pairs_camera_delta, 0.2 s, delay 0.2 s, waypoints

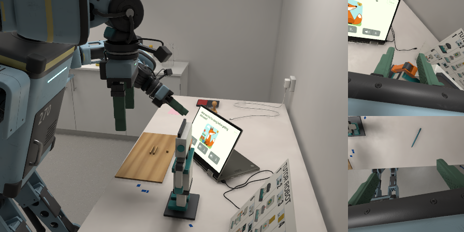R -103 -6 699, -1 92 39, -2 39 -92, 110. L 34 -16 1203, 77 62 13, 16 -1 -99, 44. Base. Camera 757, 1 -92 -39

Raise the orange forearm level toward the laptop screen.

R: position x=+0 y=+1 z=+0 | L: position x=-17 y=+53 z=+19 rotation rx=+15.2 ry=+18.1 rz=-15.6 | base forward=+0 left=+0 turn_left=+0.0
